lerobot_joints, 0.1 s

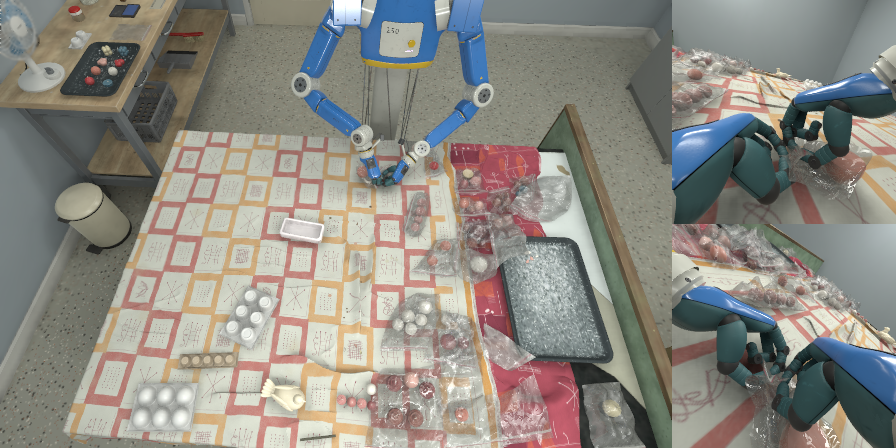R joints 24 34 -56 95 21 -51 46, 492 -57 764, -10 11 -99, 94 33 -6, 0, tips 17 40 105, 19 54 107, 6 45 62. L joints 18 28 -61 80 151 6 -48, 485 -40 760, 1 -84 -55, -100 -2 0, 0, tips 18 -43 106, 21 -54 107, 6 -45 63. Torso joints 701. Base. Camera 1497 -142 2072, -51 -4 -86, -7 100 -1
{"right_j1.pos": 23.7, "right_j2.pos": 33.6, "right_j3.pos": -55.6, "right_j4.pos": 95.3, "right_j5.pos": 21.1, "right_j6.pos": -50.6, "right_j7.pos": 45.7, "right_grip.pos": 0, "right_thumb_x.pos": 17.5, "right_thumb_y.pos": 40.1, "right_thumb_z.pos": 105.4, "right_index_x.pos": 19.2, "right_index_y.pos": 53.6, "right_index_z.pos": 106.9, "right_middle_x.pos": 6.2, "right_middle_y.pos": 45.0, "right_middle_z.pos": 62.5, "left_j1.pos": 18.4, "left_j2.pos": 27.8, "left_j3.pos": -61.0, "left_j4.pos": 79.9, "left_j5.pos": 151.0, "left_j6.pos": 5.6, "left_j7.pos": -48.3, "left_grip.pos": 0, "left_thumb_x.pos": 18.1, "left_thumb_y.pos": -42.7, "left_thumb_z.pos": 105.5, "left_index_x.pos": 20.5, "left_index_y.pos": -54.3, "left_index_z.pos": 107.5, "left_middle_x.pos": 6.4, "left_middle_y.pos": -45.4, "left_middle_z.pos": 62.8, "t1.pos": 700.6, "forward.pos": 0.0, "left.pos": 0.0, "turn_left.pos": 0.0}

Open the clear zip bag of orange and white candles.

{"right_j1.pos": 23.7, "right_j2.pos": 33.7, "right_j3.pos": -55.6, "right_j4.pos": 95.4, "right_j5.pos": 21.3, "right_j6.pos": -50.6, "right_j7.pos": 45.6, "right_grip.pos": 0, "right_thumb_x.pos": 20.5, "right_thumb_y.pos": 58.0, "right_thumb_z.pos": 93.9, "right_index_x.pos": 23.0, "right_index_y.pos": 36.7, "right_index_z.pos": 95.9, "right_middle_x.pos": 6.1, "right_middle_y.pos": 44.8, "right_middle_z.pos": 63.2, "left_j1.pos": 18.3, "left_j2.pos": 27.8, "left_j3.pos": -60.9, "left_j4.pos": 79.8, "left_j5.pos": 151.0, "left_j6.pos": 5.5, "left_j7.pos": -48.3, "left_grip.pos": 0, "left_thumb_x.pos": 19.5, "left_thumb_y.pos": -54.7, "left_thumb_z.pos": 98.0, "left_index_x.pos": 21.4, "left_index_y.pos": -41.8, "left_index_z.pos": 100.0, "left_middle_x.pos": 6.4, "left_middle_y.pos": -45.2, "left_middle_z.pos": 62.1, "t1.pos": 700.6, "forward.pos": 0.1, "left.pos": 0.0, "turn_left.pos": 0.0}
